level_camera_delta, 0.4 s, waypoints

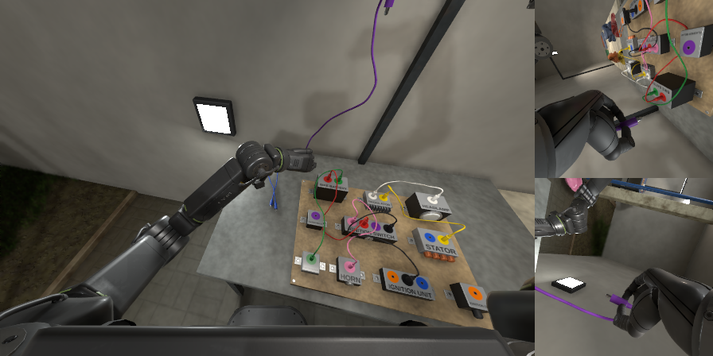R 184 23 390, -26 47 84, -96 -3 -28, 1, tips 15 30 90, 15 49 91, 5 38 52, -9 36 47, -18 36 42. L 115 385 395, 31 49 81, -94 1 35, 1, tips 15 -29 90, 16 -48 91, 6 -38 53, -9 -35 47, -18 -35 43. Base. Head 0 50. Camera 621, 1 77 64, 100 -1 0

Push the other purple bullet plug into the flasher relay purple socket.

R518501498500500501499t501507497i502493496m500500500r500500500l500500500 L513500498500500501499t502486492i503514490m500500500r500500500l500500500 B480420407 E499500
